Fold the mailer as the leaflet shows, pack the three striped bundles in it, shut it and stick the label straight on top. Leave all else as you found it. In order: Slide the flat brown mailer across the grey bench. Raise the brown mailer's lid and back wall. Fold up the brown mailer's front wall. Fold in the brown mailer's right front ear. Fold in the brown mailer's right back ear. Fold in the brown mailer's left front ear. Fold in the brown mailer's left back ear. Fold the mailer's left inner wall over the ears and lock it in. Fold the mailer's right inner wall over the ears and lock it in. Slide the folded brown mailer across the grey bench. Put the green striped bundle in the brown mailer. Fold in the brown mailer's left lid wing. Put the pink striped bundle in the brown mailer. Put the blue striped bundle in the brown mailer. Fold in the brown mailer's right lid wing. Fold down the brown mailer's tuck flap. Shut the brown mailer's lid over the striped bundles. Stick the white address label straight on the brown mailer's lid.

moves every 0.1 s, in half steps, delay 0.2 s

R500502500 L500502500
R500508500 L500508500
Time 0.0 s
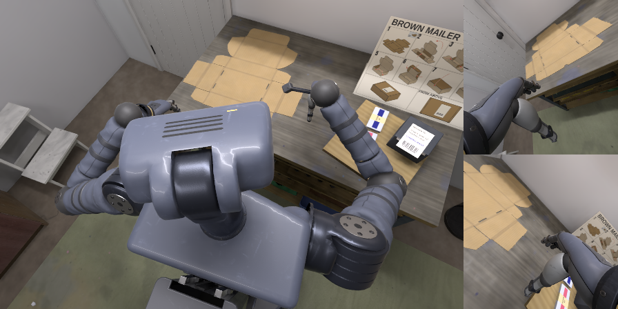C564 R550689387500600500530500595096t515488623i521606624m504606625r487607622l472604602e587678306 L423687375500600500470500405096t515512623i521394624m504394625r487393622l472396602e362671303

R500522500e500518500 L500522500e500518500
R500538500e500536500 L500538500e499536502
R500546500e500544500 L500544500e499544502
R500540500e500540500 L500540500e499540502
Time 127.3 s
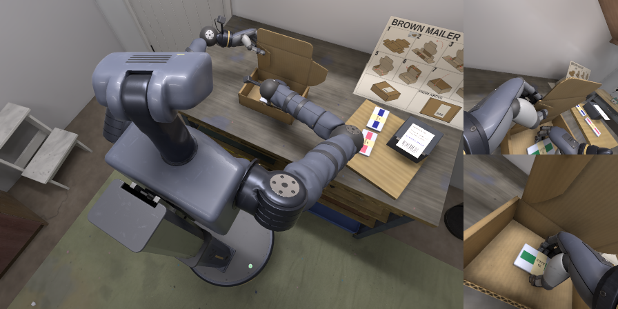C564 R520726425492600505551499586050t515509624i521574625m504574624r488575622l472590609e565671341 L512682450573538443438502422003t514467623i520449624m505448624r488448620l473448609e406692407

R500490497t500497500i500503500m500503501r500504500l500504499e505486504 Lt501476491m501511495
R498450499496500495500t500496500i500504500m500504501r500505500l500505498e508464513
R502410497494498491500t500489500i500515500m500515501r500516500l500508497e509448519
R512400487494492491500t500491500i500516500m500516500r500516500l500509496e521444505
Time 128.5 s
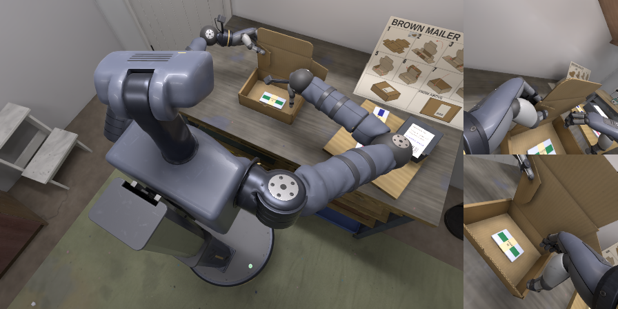C564 R538702409500600500516500599080t515499624i521594625m504594625r488595622l473595607e583654323 L512681451573538443438502421003t513468624i517451624m504451625r488450620l473451609e406691408

R566504444500462500500 Lt500474490i502514493m499510495
R566504444500462500500
R566504444500462500500
R567504445500460500500 Li498511495m503510494
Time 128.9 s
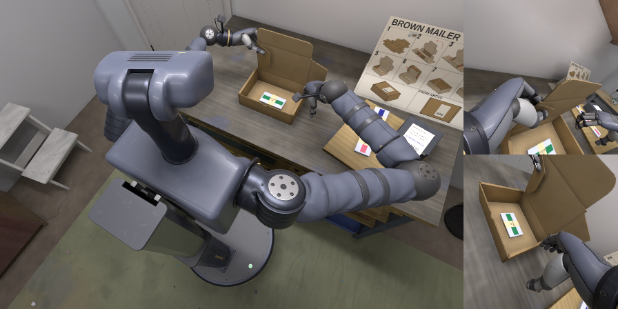C564 R551702397500600500490500600080t515499624i521594625m504594625r488595622l472595607e590651302 L512681451573538443438502421003t513469624i519451625m504451625r487450620l473451609e406691408

R568502448500460500500
R569502449500462500500
R569504449497462500500 Lt500474490i500513494m503511494
R571504453498460499500
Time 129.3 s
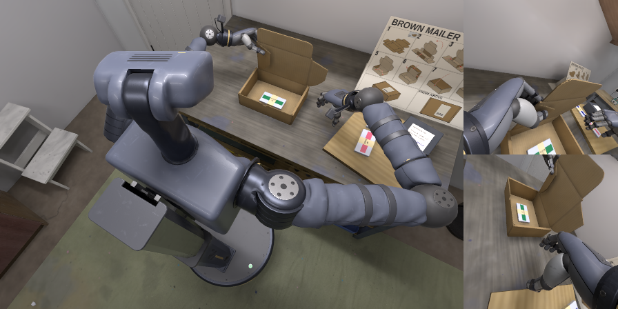C564 R567702384500600501459499591080t515499624i521594625m504594625r488595622l472595607e592648286 L512681451573538443438502421003t513469624i519451625m502451625r487450620l473451609e406691408

R572504456500460500500e499494487
R574502460500460500500 Lt498474490m498510495
R576502461500462500500
R576504461500462500500
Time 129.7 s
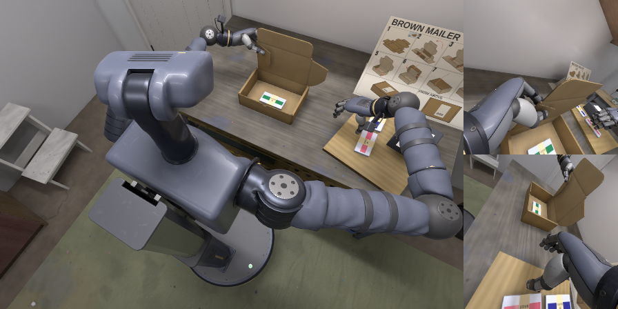C564 R583702374500600500435500576080t515499624i521594625m504594625r488595622l472595607e591647280 L512682451573538443438502421003t514469624i519451625m507451625r487450620l473451609e406691408

R573512462497462500500 Lm503511493
R554540473491472506500
R532566486484482508500
R514552498 L497508500
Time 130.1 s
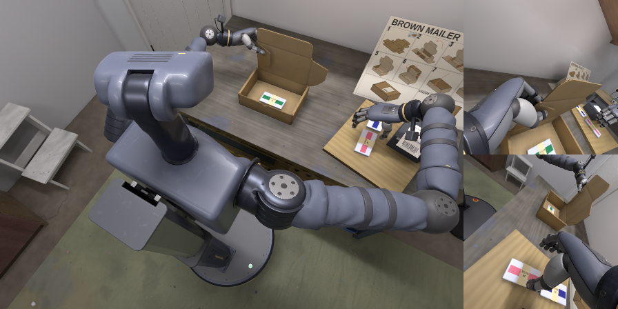C564 R599703365498600499416499555080t515499624i521594625m504594625r488595622l472595607e592648283 L512681451573538443438502421003t512468624i519451625m502451625r487450620l473451609e406691408

hold
R501502498498500499500 L498508499
hold
R499502502 L499508502
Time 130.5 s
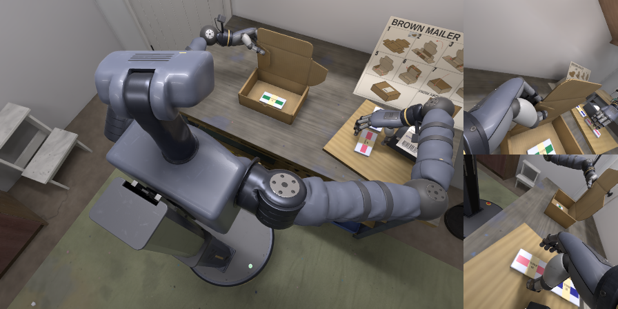C564 R602711364495600493413500550080t515499624i521594625m504594625r488595622l472595607e591652291 L512681451573538443438502421003t512468624i519451625m502451625r487450620l473451609e405691408

Lt498475490
hold
R500502503
hold
R499502504
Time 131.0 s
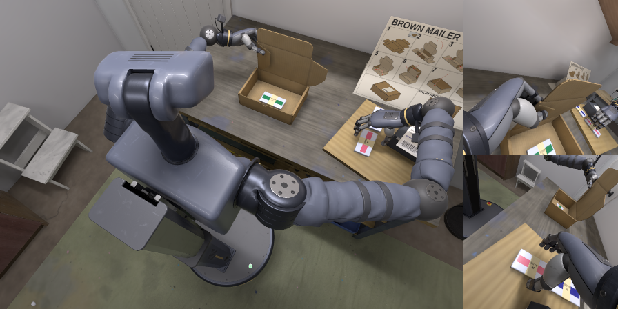C564 R602711364495600492413500550080t515499624i521594625m504594625r488595622l472595607e591652291 L512681451573538443438502421003t512469624i519451625m502451625r487450620l473451609e406691408

hold
hold
hold
R503518500t500507500i500494500m500495500r500495500l500496502 Lt497475490m503512493
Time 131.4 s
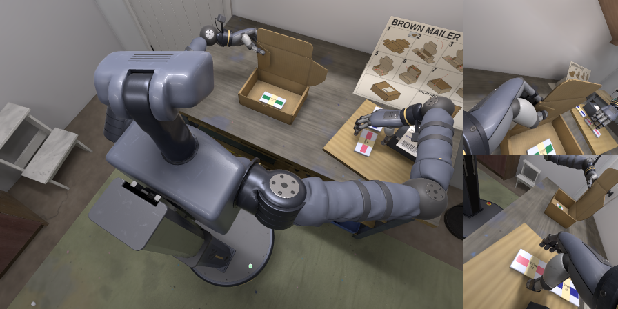C564 R602711364495600492413500550080t515499624i521594625m504594625r488595622l472595607e591652291 L512681451573538443438502421003t512469624i519451625m502451625r487450620l473451609e406691408

R503536500e498506506
R500542500t500507500i500494500m500495500r500495500l500496501e499508509
R500536500t500506500i500494500m500495500r500495500l500493501e498510506 Lt496475490m500511494
R500528500t500506500i500494500m500495500r500495500l500493501e498508503
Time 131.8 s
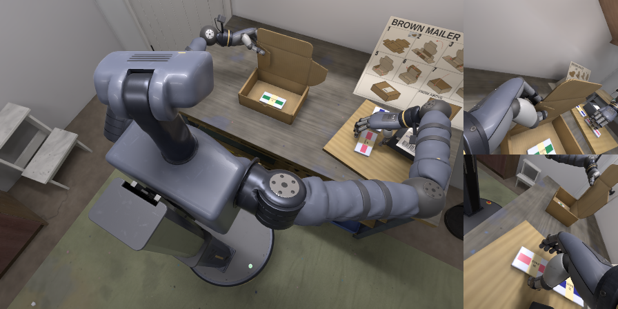C564 R602716364495600492413500550069t515505624i521588625m504589625r488590622l472592608e591653292 L512681451573538443438502421003t512469624i519451625m505451625r487450620l473451609e406691408

R499518502t500505500i500494500m500495500r500495500l500494500
Rt500505500i500495500m500495500r500495500l500495500 Lm497509495
R500506500t500505500i500495500m500495500r500495500l500495500
Rt500500501i500495500m500495500r500495500l500495500
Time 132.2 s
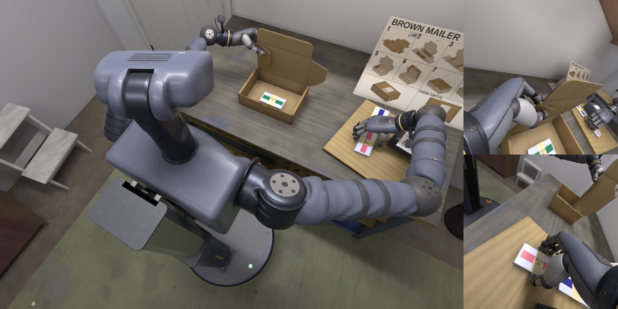C564 R602721364495600492413500550056t515511624i521581625m504583625r488584622l473583609e591655293 L512681451573538443438501421002t512469624i519452624m508451625r487450620l473451609e406691408

R500506500t500499500i501500500m500495500r500495500l500495500 Lm501511494r501500500
R500508500t500508500i500498500m500499500r500495500l500498500
Rt501517498i500494500
Rt501523497i500490499m500498500r500498500
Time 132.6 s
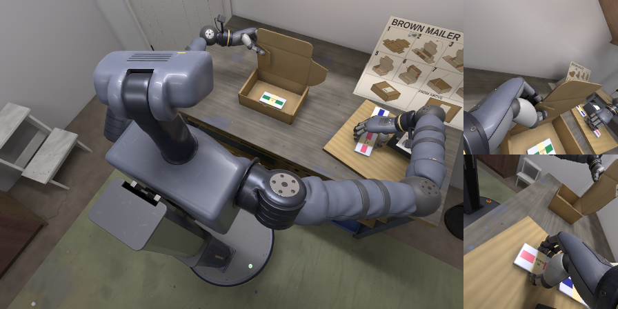C564 R602721364496600492413500550053t515511624i521579625m504579625r488578622l472577609e591655293 L512681451573538443438502421003t511469624i519451625m502451625r488450620l473451609e406691408

hold
R499506502t501522496i500488498m500494499r500497499l500499500
hold
R499500502500500500500
R499462502504500498500m500495499
R496420502508502496500
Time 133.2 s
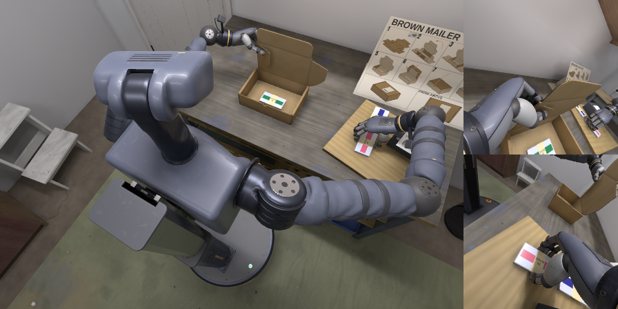C564 R602721364496600492413500550050t515514624i521578625m504579625r488579621l472576609e590655293 L512681451573538443438502421003t511469624i519451625m502451625r488450620l473451609e406691408

R482404511509508494500
R466414522509518494500
R450446538505528496500
R439478547501534498500e501488486
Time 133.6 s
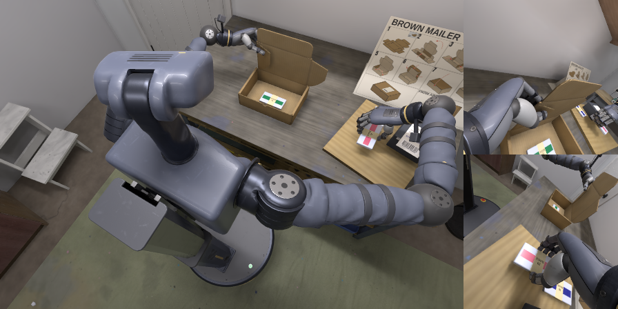C564 R600705366499600498416500554050t516514624i521579625m504579625r488579621l472576609e591650287 L512681451573538443438502421003t511469624i519451625m502451625r488450620l473451609e406691408

R432496552500536500500e501490496 Lt496475490m503512493
R432500552502538501500
R432502549502538501500
R432504549500538500500
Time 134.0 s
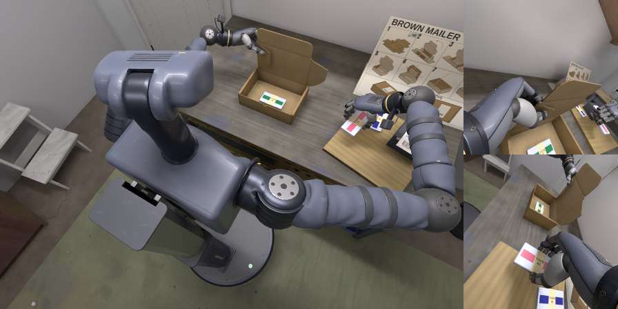C564 R589700375500600499430501571050t516514624i521579625m504579625r488579621l472576609e592647284 L512681451573538443438502421003t511469624i519451625m503451625r488450620l473451609e406691408

R432502552500538500500
R432502552500538500500
R433502550500536500500e502492538
R432502549500536500500e499498549
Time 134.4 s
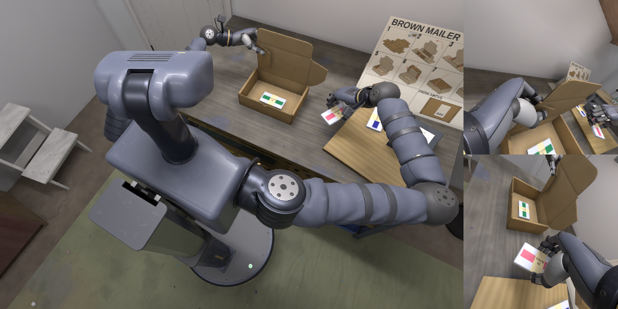C564 R574700385500600500452501588050t516514624i521579625m504579625r488579621l472576609e592647287 L512681451573538443438501421003t511469624i519451625m505451625r488450620l473451609e406691408

R432502549499538502500e495502561
R432502552500538503500
R435502552502538501500
R433502550501540498500
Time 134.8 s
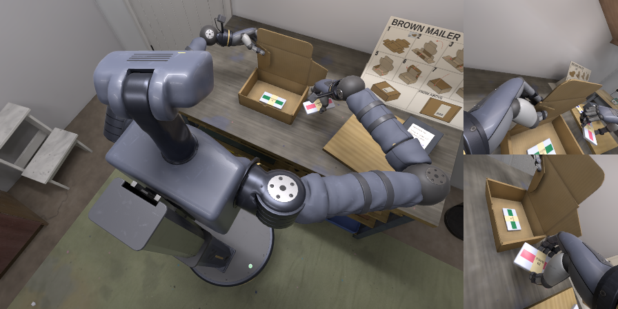C564 R557700398500600499482501598050t516514624i521579625m504579625r488579621l472576609e591647298 L512681451573538443438501421003t511469624i519451625m505451625r488450620l473451609e406691408

R432500552501538498500
R432500552500538500500t499521496r500497500
R433502550500538500500e460510592
R432504549500538500500e450508595
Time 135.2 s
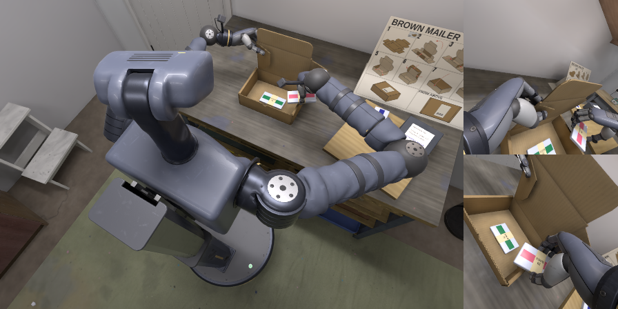C564 R542699409500600500510500600050t516514624i521579625m504579625r488579621l472576609e587650315 L512681451573538443438501421003t511468624i519451625m505451625r488450620l473451609e405691408

R433504550500538500500e444506593
R435510549502536501500e440508585
R444536543502530504500
R456564533502524507500
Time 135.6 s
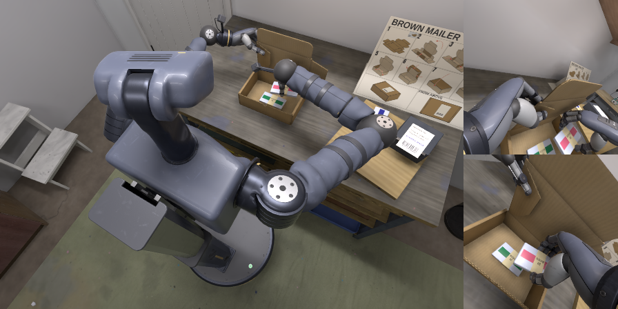C564 R527700419500600500538500593050t515514624i521579625m504579625r488579622l472576609e577652336 L512681451573538443438501421003t511468624i519451625m505451625r488450620l473451609e405691408

R477584518506514509500
R494588505507504510500
R501572498
R501546498 L499508502
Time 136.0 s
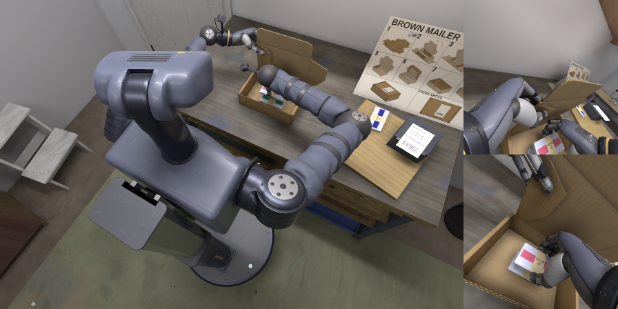C564 R519714425494600503551500586050t515514624i521579625m504579625r488579622l472576609e567660345 L512681451573538443438501421003t511469624i519451625m505451625r488450620l473451609e406691408

R499522502
R500506500e503494500
Rt501522496 L500508500
hold
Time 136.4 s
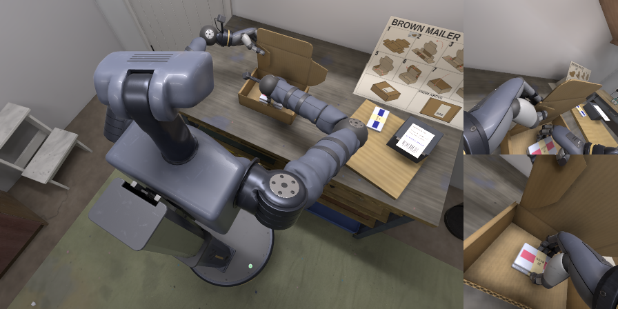C564 R519722425493600504551500586050t514514624i521578625m504579625r488579622l472576609e566666343 L512681451573538443438501421003t511468624i519451625m505451625r488450620l473451609e405691408

R499504502t501516498i499492499m500496500r500498500 L499508502t497481493i501510495m500509494
R502504501t500506500i500497500m500499500r500499500 L497508500501504498500t499493498i501503499m500503498
R502502501t500499500i500501500m500501500r500501500l500501500 L493508500503508500500t500501500i499499500m500499500r500499500l500499500
R500500500t500498500i500502500m500502500r500502500l500503500 L492506504500518503500t499502500i499498500m500498500r500497500l500497500
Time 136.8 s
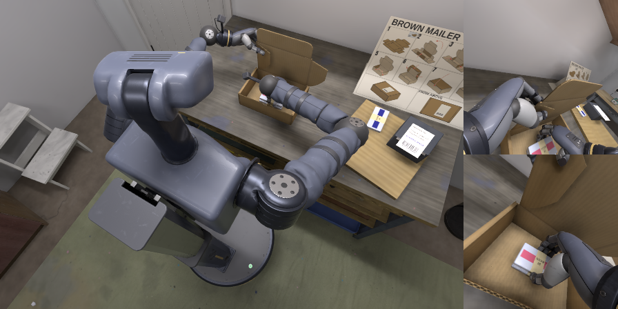C564 R519722425493600504551500586050t515514624i521579625m504579625r488579622l472576609e566665343 L512681451573538443438502422003t512469624i520451625m506451625r488450620l473451609e405691408

R500492500t500497500i500503500m500503500r500504500l500504500 L491504509495526506500t498503500i499497500m500497500r500496500l500496500
R500456500496502495500t500496500i500504500m500504500r500505500l500505500 L492504511491530509500t498503500i499497500m500497500r500495500l500495500
R503418500494504491500t500489500i500511500m500511500r500511500l500516498 L489504512491530509500t500509500i499483500m500486500r500490501l498482500
R519410487494512491500t500489500i500512500m500512500r500511500l500516497e509446511 L483502510492522507500t502517499i501473499m499474499r500480502l499475500
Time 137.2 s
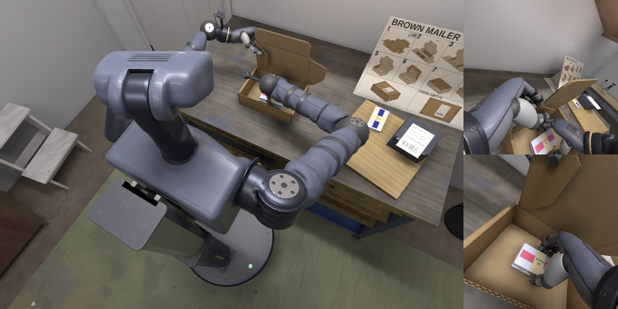C564 R520720425493600504551500586056t515511624i521581625m504582625r488582622l472579609e567665343 L510682451563539432427499431012t513474624i519447625m506447626r488446620l473448609e409688411

R543428472493522492500r500508500e521452495 L481502509496514505500t503526498i501470498m499474499r500476502l501475501
R562460459496530495500l500503499 L482498507499508502500t502525500i502472500m499479500r500474501l500477499
R574488450498536499500l501500500 L485500507499504502500i502481501m499480500r500481501l500482497
R579502449500538500500l500499500 L482500507t500504500i501491501r499484499l501489497
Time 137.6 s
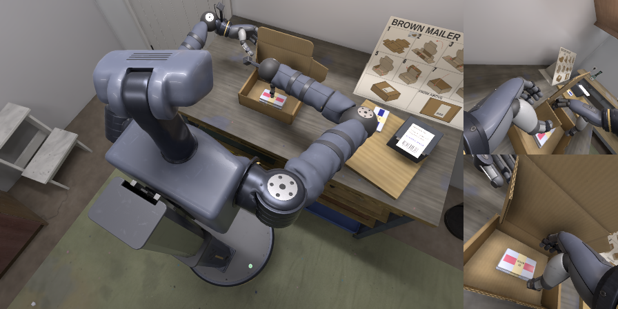C564 R524704422499600500559500581079t515500624i521593625m504594625r488594622l472595607e569655345 L506682453551538423419493442054t514491624i519422625m505423625r488427622l472423610e414682415

R577502452498538499500e530500460 L476500509t500497500l501493497
R574502450498538499500e530492460 L464502516501494498500t500497500l500496498
R574502450500538500500l501499501 L453504520506490499500
R575502451500538500500l501499501 L453510517516492505500
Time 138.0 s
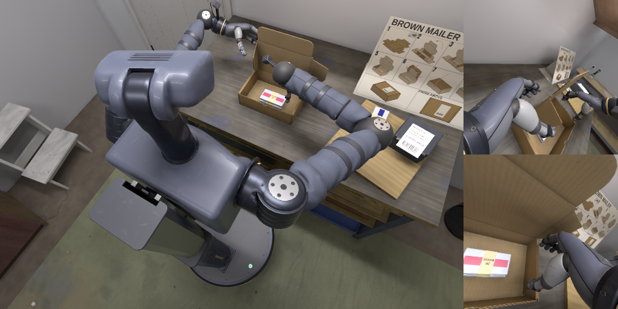C564 R543702410500600500581500559080t515499624i521594625m504594625r488594622l472595607e576655336 L501681455550538422418492444086t515504624i521403626m504403625r487404622l473405607e413680416

R577502455498538499500l500499500 L458514514528496513500
R580504459498536499500l500501500 L463516510533500516500
R580504465500536500500 L464518506533500519500
R583502471500538500500e514492471 L468520496531500518500
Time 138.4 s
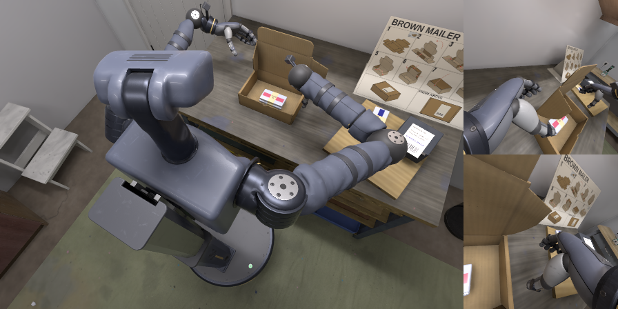C564 R560702400500600500594500533080t515499624i521594625m504594625r488594622l473593608e582655326 L491684459551552431421496439085t515503624i521403626m504403625r487403621l473406607e404681415

R584502477498538499500e511490478 L473518486533500516500
R586502484498538499500e508492486 L478516476533500516500
R587502489500538500500 L481518469533500519500
R590500492500538500500 L483518465533500519500
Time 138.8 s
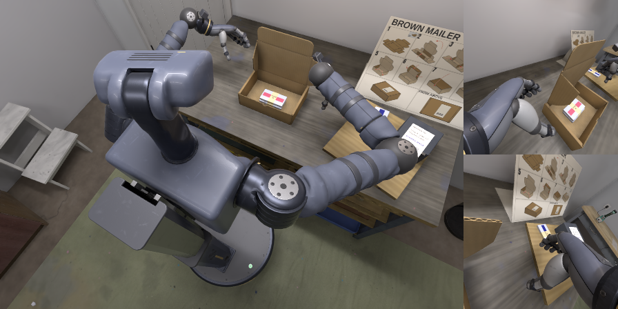C564 R578702394500600500600500505080t515499624i521594625m504594625r487594622l473595607e585654319 L484688458543573447421501438085t515503624i521403626m504403625r487403621l473406607e395680414

R590502492500538500500 L486518465533500516500
R589502493500536500500 L486518462533500516500
R588502495500536497500 L486518462531500518500
R588502495500538497500e492490524 L484518464531500518500
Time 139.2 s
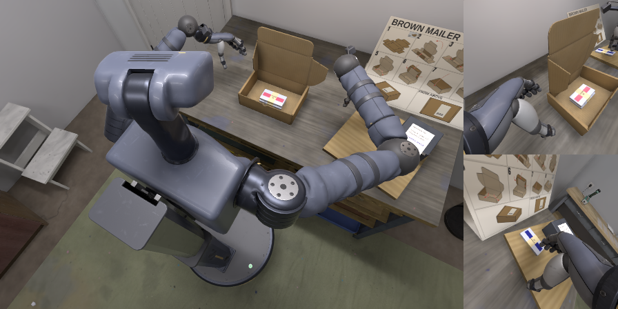C564 R598702392499600500597501476080t515499624i521594625m504594625r488594622l473595607e586654318 L480692451532589468421506439085t515503624i521403626m504403625r487403621l473406607e385680411

R585510495501536498500e490490527 L484520464533500516500
R564540494509526494500 L486520462533500516500
R536566494515516489500 L486520462531500518500
R516552495511508491500 L486522462531498518500
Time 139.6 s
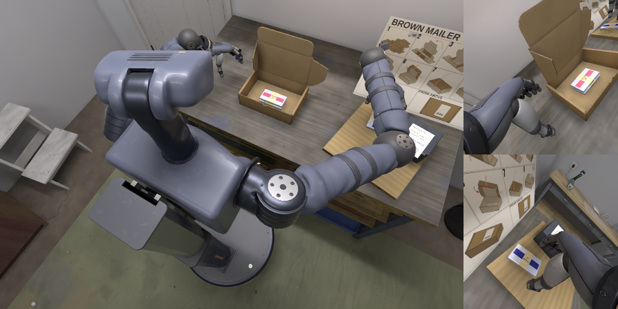C564 R617703391500600501587501451080t515499624i521594625m504595625r488594622l473595607e584652323 L477696444519598492420511440085t515503624i521403626m504403625r487403621l473406607e377679408

L486522465530498517500
L490512480519500511500
hold
L500502500
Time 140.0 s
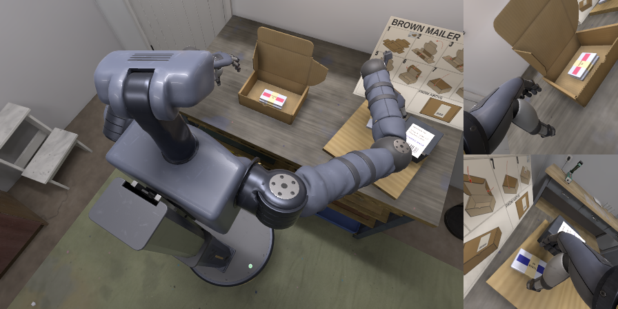C564 R620712391504600507584500446080t515499624i521594625m504595625r488594622l473595607e584657322 L474700438508599512420514442085t515503624i521403626m504403625r487403621l473406607e374680405

L500504500
R500506500t500504500i500496500m500496500r500497500l500499501 L501502498
R501520498t500505500i500495500m500495500r500496500l500498501 L500502500
R503534500t500505500i500495500m500495500r500496500l500497501
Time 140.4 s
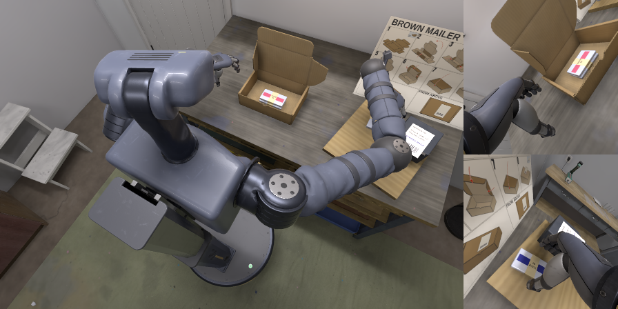C564 R620711391505600507585500447080t515499624i521594625m504594625r488594622l473595607e584657321 L473701437506599515419513443085t515503624i521403626m504403625r487403621l473406607e374680405

R503540502t500505500i500495500m500495500r500496500l500495502
R502536501t500505500i500495500m500495500r500496500l500497501
R500526500t500505500i500495500m500495500r500495500l500493501
R498516499t500504500i500495500m500495500r500495500l500496500
